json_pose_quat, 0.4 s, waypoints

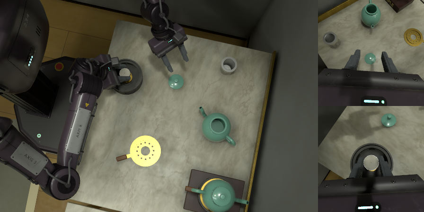R 361 67 89, 50 33 -80, 55 -83 0, 36. L 538 110 193, 46 -41 -79, -67 -75 0, 52. Base. Camera 559 -279 1393, -4 19 -98, 97 22 1
{"right": {"position": [0.361, 0.067, 0.089], "rotation": [0.092, -0.908, -0.273, -0.303], "gripper": 0.036}, "left": {"position": [0.538, 0.110, 0.193], "rotation": [0.117, 0.883, -0.336, 0.305], "gripper": 0.052}, "base": [0.000, 0.000, 0.000]}

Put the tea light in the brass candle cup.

{"right": {"position": [0.360, 0.069, 0.069], "gripper": 0.035}}
